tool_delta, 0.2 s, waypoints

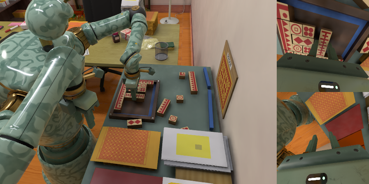R -189 470 393, 0 100 -1, 87 0 -49, 39. L -58 672 712, 1 100 0, -17 0 -99, 30. Base. Camera 1511, -4 68 74, 100 6 0

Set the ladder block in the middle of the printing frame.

R500500500 L499501501500500500510 B500500500
